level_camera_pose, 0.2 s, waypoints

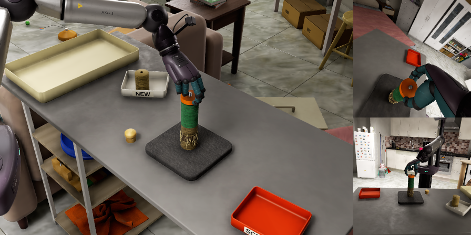R 40 672 998, 9 99 7, 60 0 -80, 49, tips 15 13 124, 24 77 126, 7 77 126, -10 41 61, -21 40 55. Base. Camera 889, 0 60 80, 100 0 0
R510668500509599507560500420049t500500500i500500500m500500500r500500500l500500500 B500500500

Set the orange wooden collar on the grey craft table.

R510660500509599507561500420034t501516498i499491499m500492498r500501497 B500501500
